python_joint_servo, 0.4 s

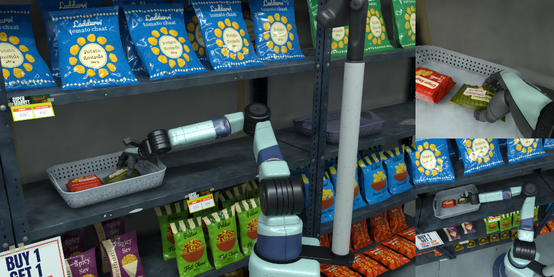R joints 70 66 90 105 59 -62 -74, 631 -166 33, 46 11 -88, 63 -74 24, 60, tips 15 8 124, 21 83 126, 4 82 125, -13 80 121, -27 87 109. Camera -73 1259 658, 24 -92 -30, -97 -24 -2
arm.servo_j([1.215, 1.153, 1.575, 1.827, 1.033, -1.079, -1.284])
arm.gripper.move(0.060)
arm.move_thumb(0.015, 0.008, 0.124)
arm.move_index(0.021, 0.083, 0.126)
arm.move_middle(0.004, 0.082, 0.125)
arm.move_ring(-0.013, 0.080, 0.121)
arm.move_little(-0.027, 0.087, 0.109)

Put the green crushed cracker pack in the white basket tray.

arm.gripper.move(0.072)
arm.move_thumb(0.014, -0.001, 0.124)
arm.move_index(0.021, 0.092, 0.126)
arm.move_middle(0.004, 0.092, 0.125)
arm.move_ring(-0.013, 0.088, 0.121)
arm.move_little(-0.027, 0.094, 0.107)
